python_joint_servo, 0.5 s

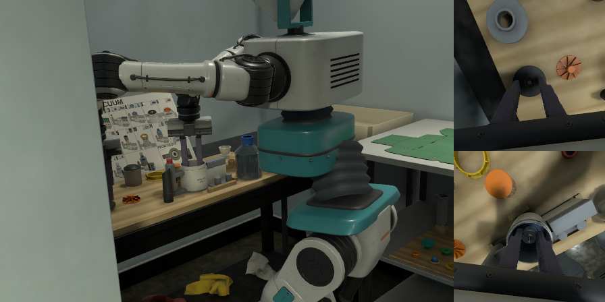R joints 98 -1 -107 88 -81 73 -41, 391 72 72, 0 0 -100, -79 -61 0, 28. L joints 103 52 -120 88 99 -70 11, 502 335 56, 0 0 -100, -38 -93 0, 38. Torso joints 294. Base. Camera -576 1147 512, 59 -76 -25, -80 -60 -6
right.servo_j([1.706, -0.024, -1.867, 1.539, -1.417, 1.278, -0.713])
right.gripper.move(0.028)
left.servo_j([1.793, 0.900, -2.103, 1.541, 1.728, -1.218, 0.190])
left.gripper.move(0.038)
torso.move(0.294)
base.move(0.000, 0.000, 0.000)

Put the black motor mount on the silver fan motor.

right.servo_j([1.703, -0.026, -1.870, 1.537, -1.420, 1.275, -0.713])
right.gripper.move(0.040)
left.servo_j([1.771, 0.896, -2.104, 1.536, 1.719, -1.198, 0.192])
left.gripper.move(0.000)
